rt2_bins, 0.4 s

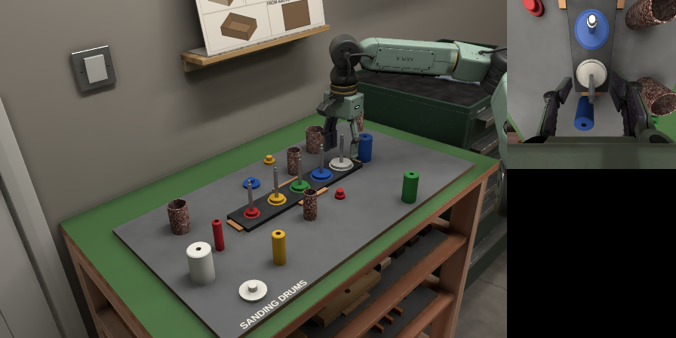R 685 -65 73, 0 0 -100, 100 -1 0, 65. Base. Camera 44 733 579, 69 -54 -48, -65 -76 -7

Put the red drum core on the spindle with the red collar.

0 125 162 183 128 128 128 186 128 128 128
